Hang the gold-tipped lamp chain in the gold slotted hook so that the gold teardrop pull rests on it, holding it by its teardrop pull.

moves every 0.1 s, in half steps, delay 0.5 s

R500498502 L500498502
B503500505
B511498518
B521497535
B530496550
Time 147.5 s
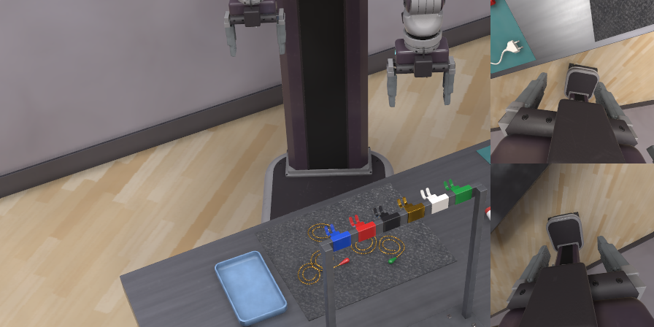C541 R483743616500600499400500507094e479622642 L560751568500600500400500508094e564640614

R499502494 B537496560
B540496564
B540496565
B536496560
B529496550
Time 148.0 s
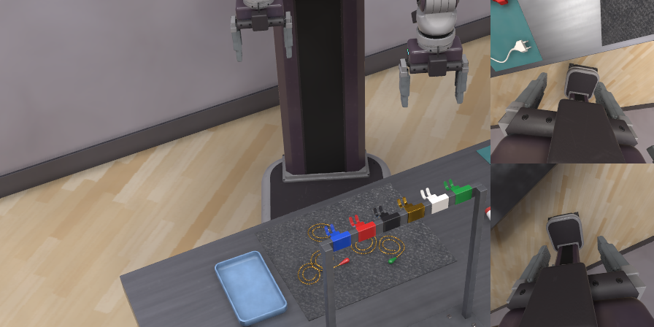C541 R488743608500600499400500500094e481622635 L568750566501600499400501501094e567640612

B521497535
B511499517
hold
hold
hold
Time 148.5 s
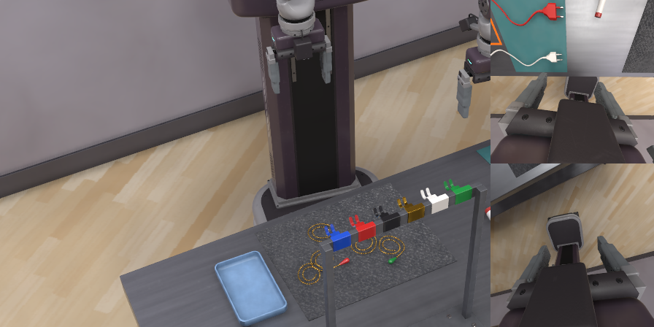C541 R507744581500600500403500477094e493622607 L595751559500600500403500478094e582640604

hold
hold
hold
hold
hold
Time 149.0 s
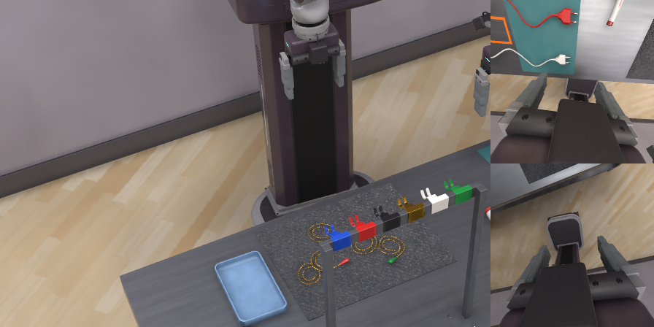C541 R511743578500600499404500472094e498622600 L600750559500600500404500473094e587639603

R499502486500492500500
R501508465500482500490
R503512444500474500500
R503516434500468500478
R502518430500464500500
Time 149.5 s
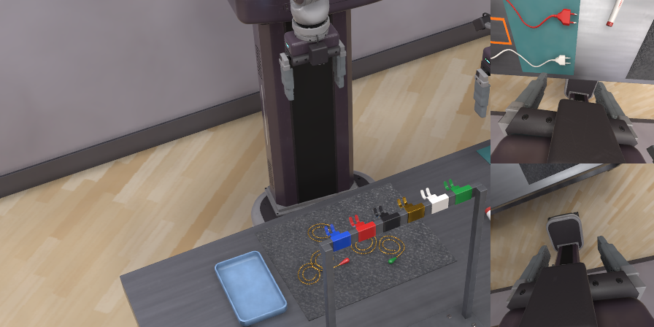C541 R511743577500600499404500473094e498622600 L600751559500600500404500473094e587640603

R502518430498464498483
R502518432498464498500
R503518434498464500485
R504520434498464500500
R503522436498464500489
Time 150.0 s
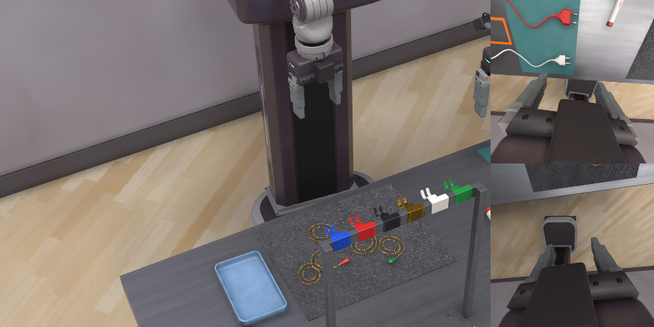C541 R512747564500600500412500452071e498626593 L600751559501600500404500473094e587640603

R503524438498464500500
R502526442498464498496
R503528444498462498500
R503528448498464500500
R502532453498464500500
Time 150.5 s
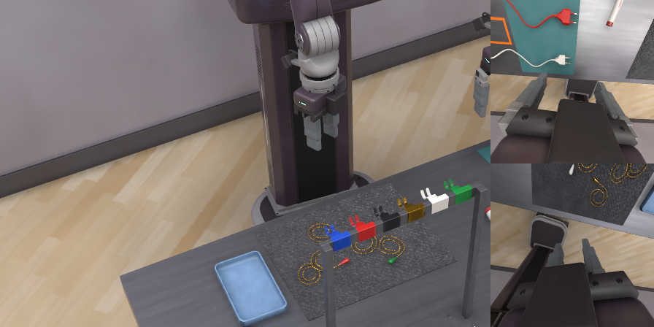C541 R513752545500600500433500426028e499636582 L600751559501600500404500473094e587640603

R503534454498464500500
R504538458498464498500
R504540462498464498500
R504544469498464500500
R502546473498466500500
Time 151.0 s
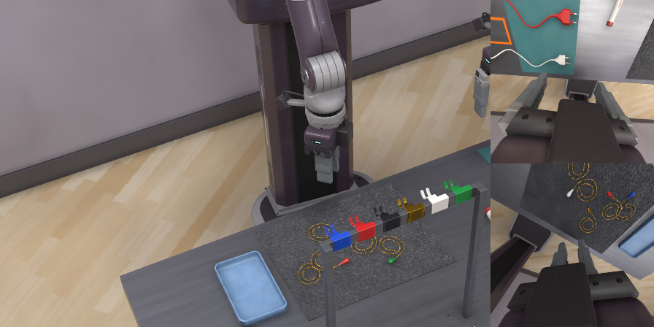C541 R514760530500600501462500408024e500648572 L600751559501600500404500473094e587640603

R502546481498474498500
R503542485498482498500
R502536489498490500500
R501528496
R500516500
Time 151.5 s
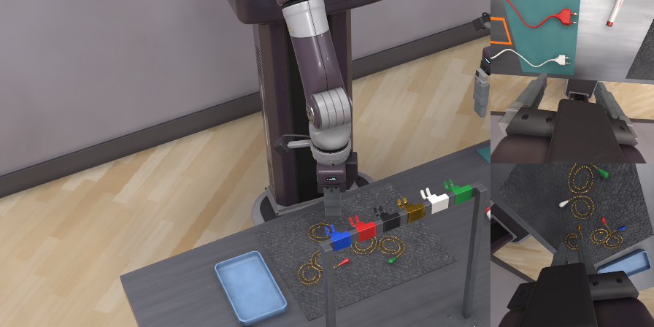C541 R515772519500600501495501400024e500663565 L600751559501600500404500473094e587640603

hold
hold
R500498502
hold
R502500502
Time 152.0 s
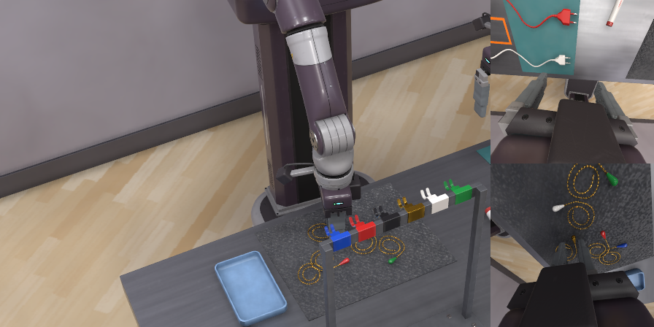C541 R516782515500600500507500400024e501675562 L600751559501600500404500473094e587640603

R506502501
R509504502
R509504502
R508502500
R508502500
R506504501
R506504501
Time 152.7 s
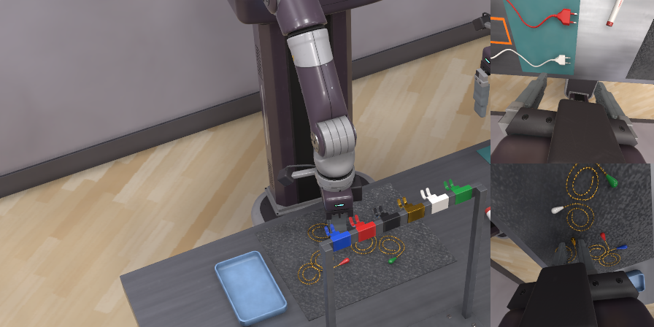C541 R517782515500600500507500400024e501676562 L600751559501600500404500473094e587640603

R506504501
R506504501
R504506501
R505506503502500498500
R504506501
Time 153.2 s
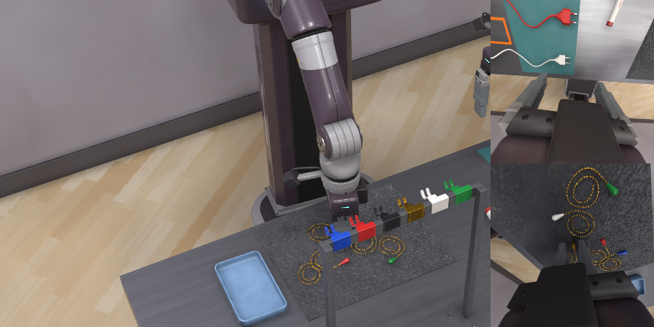C541 R519784515500600500507500400024e503678562 L600751559501600500404500473094e587640603

R502506502500500500500
R498498502
hold
hold
hold
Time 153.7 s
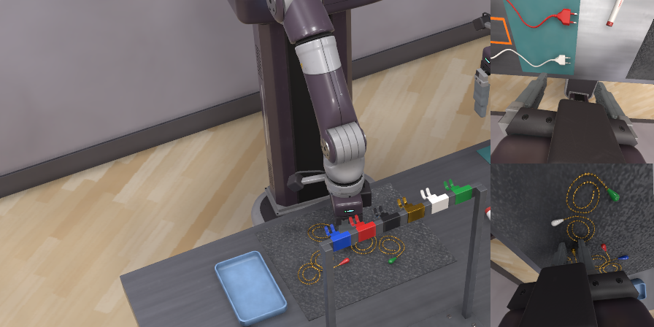C541 R521786515500600500507500400024e503681562 L600751559501600500404500473094e587640603

hold
hold
R498498502500500500495
hold
R498498502500500500495
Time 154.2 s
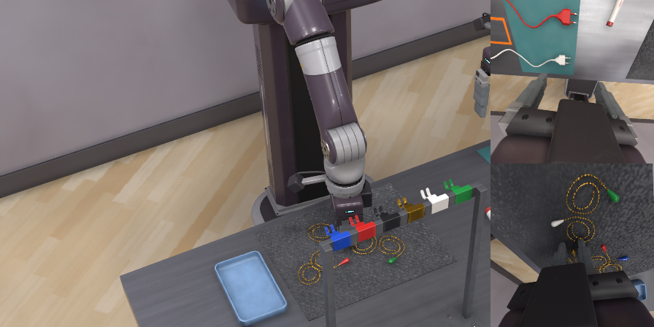C541 R521786515500600501507501400024e503681562 L600751559501600500404500473094e587640603

hold
R500498502500500500496
hold
R498498502500500500497
R498498502
hold
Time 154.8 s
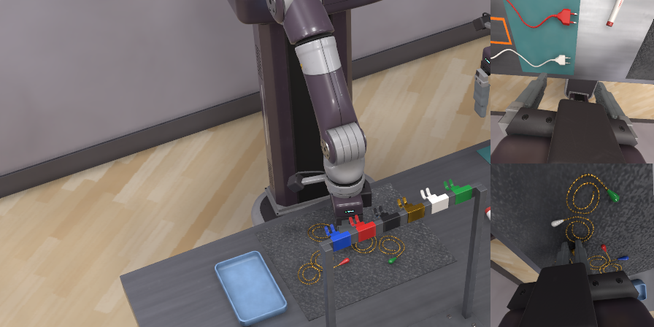C541 R521786515500600501507501400014e503681562 L600751559501600500404500473094e587640603

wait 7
R498496502
hold
hold
R498490502496504499500
R500478502491508496500
R500462500485514495500
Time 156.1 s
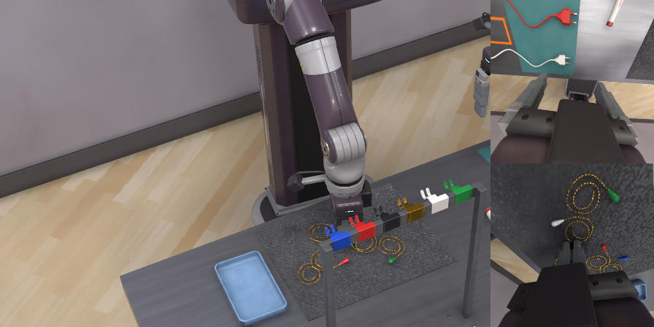C541 R521786515500600501507501400008e503681562 L600751559501600500404500473094e587640603

R499446496480520492500
R501430496475524489500
R503422495475526489500
R503422495477526486500
R501422496479524486500
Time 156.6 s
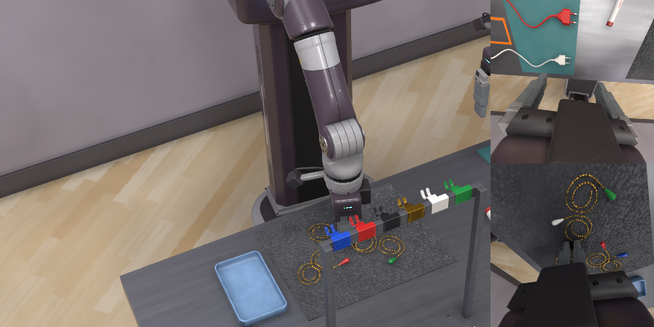C541 R521784515502600497504497400008e503677563 L600751559501600500404500473094e587640603

R501420496478524484500
R501418496478524482500
R499418496478524482500
R500420498478522482500
R500420498477522480500
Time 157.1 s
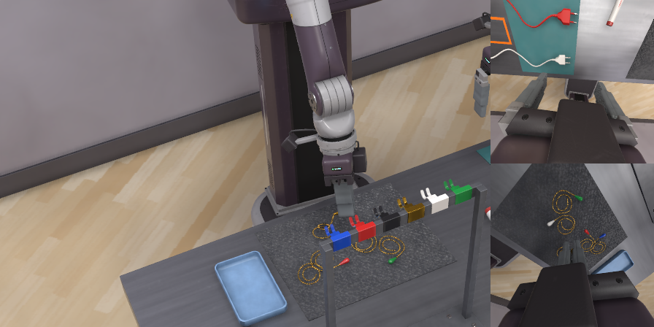C541 R521766513509596475480477405008e501656569 L600751559500600500404500473094e587640603

R498420498479522480500
R497420495479522478500
R499420488479520476500
R503420477481518475500
R508420468481518475500
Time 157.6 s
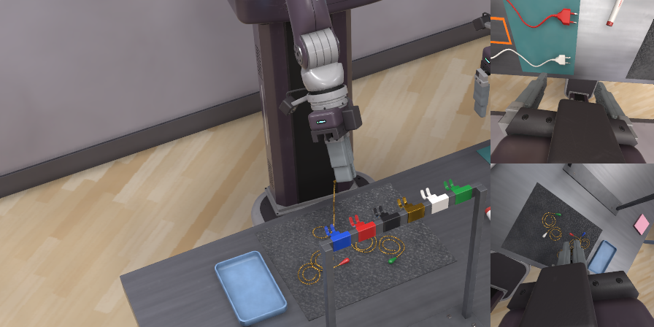C541 R521742512517585450453463420008e497636582 L600751559500600500404500473094e587640603

R513428454480516474500
R519436443480514472500
R522454432480512474500
R525470423480510472500
R526482419479508470500
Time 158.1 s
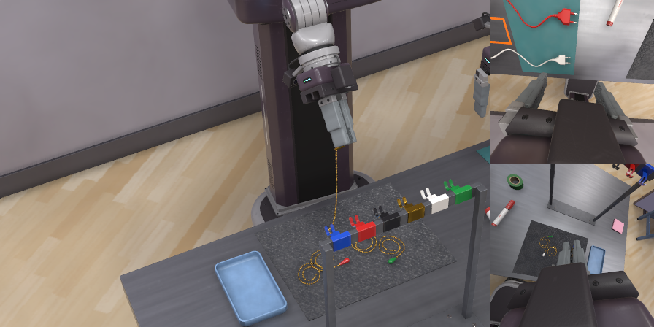C541 R521722509523571433433462437008e494628590 L600751559500600500404500473094e587640603

R525490423481508469500
R521494432481506469500
R517496443481506469500
R511496457481504469500
R506498470484504471500
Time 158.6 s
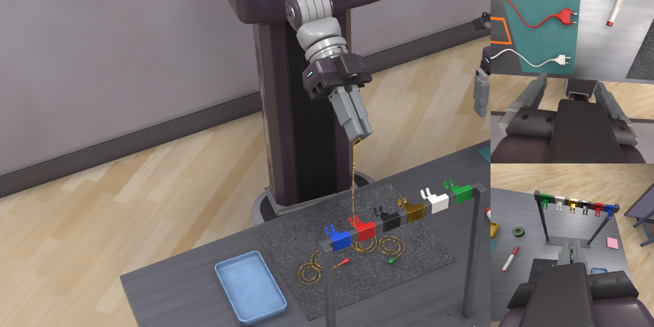C541 R527707492529551419416472453008e494630587 L600751559501600500404500473094e587640603

R504500481487502476500
R502500489491502486500
R499498496
R500498502500500498500
hold
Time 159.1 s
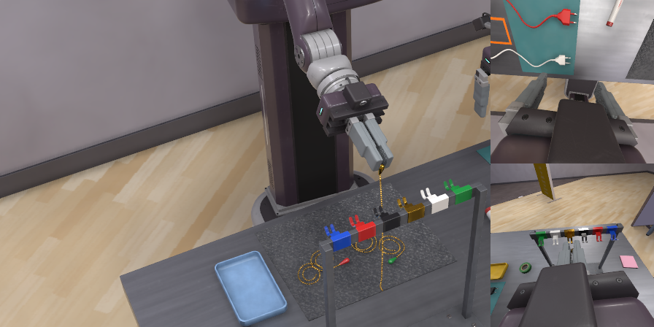C541 R533705474536525410408493461008e497646574 L600751559501600500404500473094e587640603

R498498502
hold
Re495532517
hold
hold
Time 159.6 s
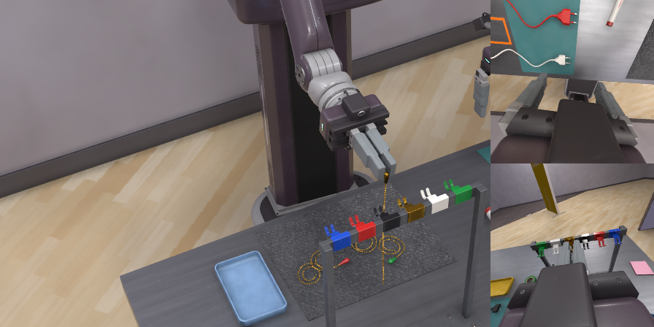C541 R534706471537517409407500462008e497649573 L600751559501600500404500473094e587640603

hold
R500498500
hold
hold
R500496502
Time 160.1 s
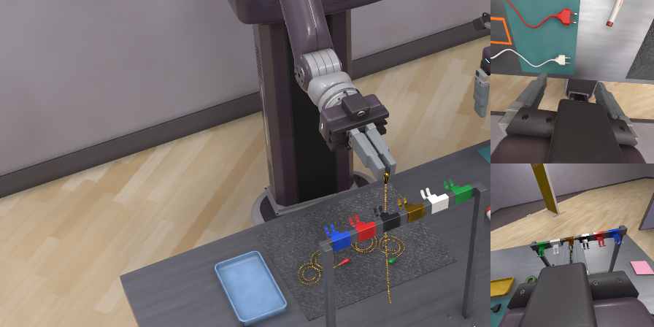C541 R533706471537517409407500462008e497649572 L600751559501600500404500473094e587640603

hold
hold
hold
hold
hold
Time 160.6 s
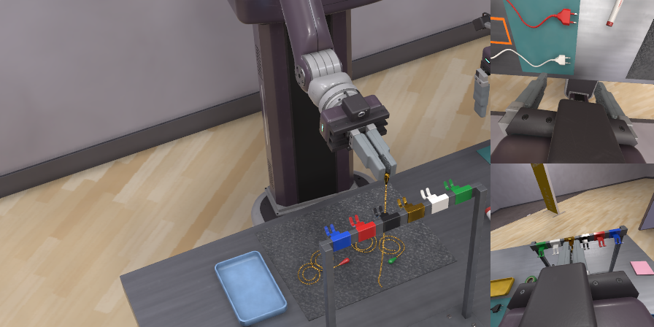C541 R534706471537517409407500462008e497649572 L600751559501600500404500473094e587640603

hold
hold
hold
hold
hold
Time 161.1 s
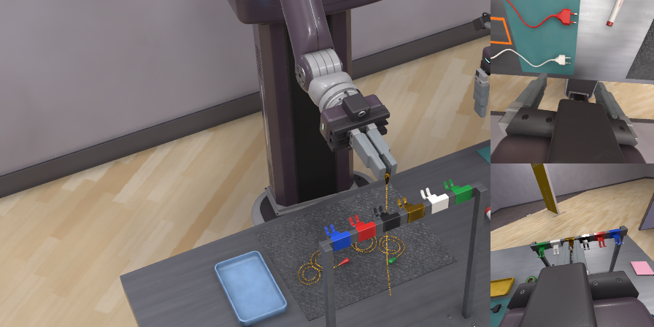C541 R534706471537517409407500462008e497649572 L600751559501600500404500473094e587640603

hold
hold
hold
hold
hold
